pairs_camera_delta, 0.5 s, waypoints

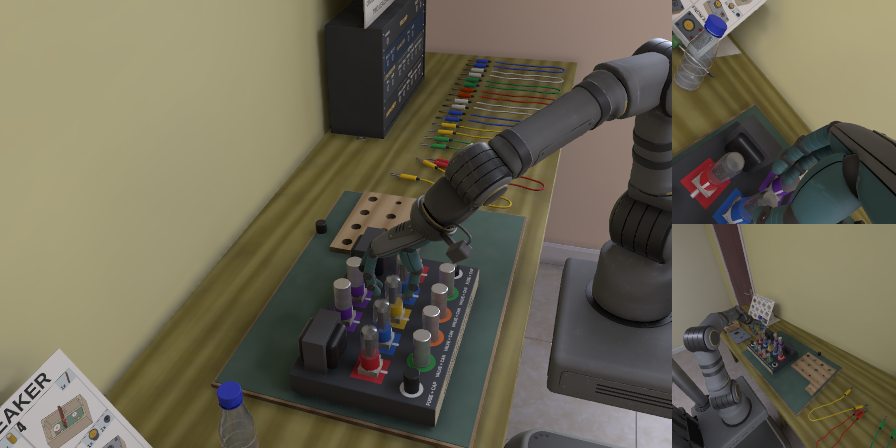R 79 91 929, 6 83 55, -96 -11 26, 32, tips 13 17 104, 18 61 106, 3 62 105. Base. Camera 781, -5 -83 -55

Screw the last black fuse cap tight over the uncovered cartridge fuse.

position x=-61 y=-112 z=+177 rotation rx=+0.5 ry=+3.4 rz=+2.5 grip=-1 thumb thumb_x=+0 thumb_y=+1 thumb_z=+0 index index_x=+0 index_y=+0 index_z=+0 middle middle_x=+0 middle_y=+0 middle_z=+0 | base forward=+0 left=+0 turn_left=+0.0
